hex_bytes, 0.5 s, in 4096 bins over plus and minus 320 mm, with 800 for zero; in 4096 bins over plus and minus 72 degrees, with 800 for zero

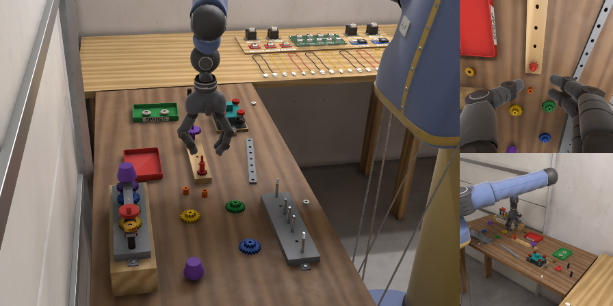R -51 792 1406, 1 100 1, 98 -1 20, 48, tips 0 -36 176, 15 35 178, -15 34 178. Base. Camera 915, 1 50 87, 100 -2 0

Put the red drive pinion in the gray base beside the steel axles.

86A7BE8548037FC7FFAFA800800800800800800800800800800800800
